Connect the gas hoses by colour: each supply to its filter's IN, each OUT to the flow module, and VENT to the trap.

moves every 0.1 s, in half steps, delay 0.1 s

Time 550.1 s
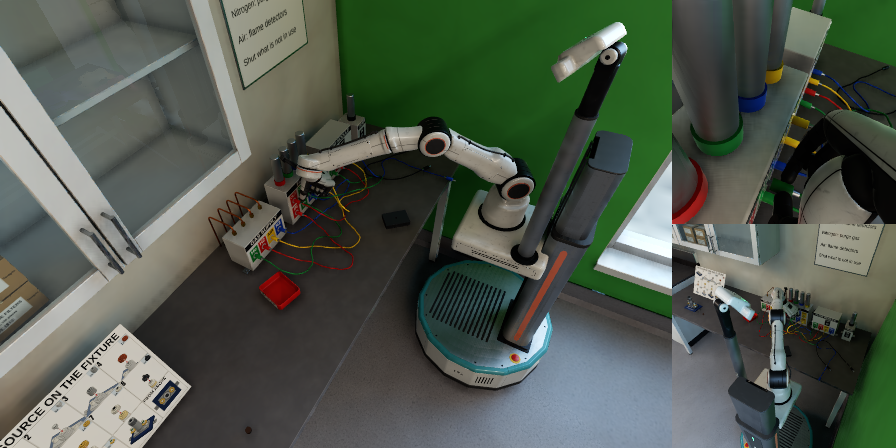C547 R449777543461592501549520585004t524549653i526584655m509564589r486561579l468560572e563688512

R524500486t500500499i500499500
R514500492i500499500m500499502r500499501l500499501
Rt501498501i500501501m500499508r500498506l501498505
R503498502m500497511r500498505l501498504
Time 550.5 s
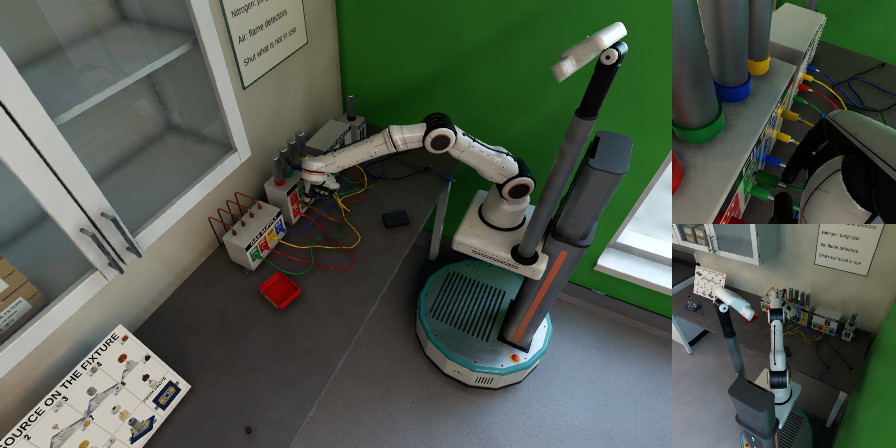C547 R453778541461592501549520585003t524549652i526584655m509563590r486560580l468559572e565685512

Rt500498502i499502502m500498511r500497509l501498508
R503494502t500503501i500498501m499500510r500498510l501498509
R503492502t500505501i500496501
R501490503t500505500i501495500
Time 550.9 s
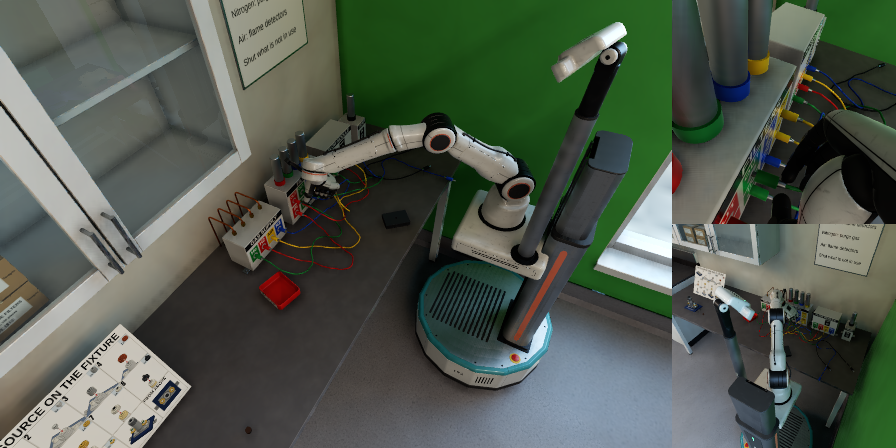C547 R453778541461592501549520585003t524549654i525585657m509561604r486557591l469556583e565685512

R494492503t500504500i501495500m500500501
R485496505t500503500i501494500
R483498506i500495500
R482498508t500500499i500497498
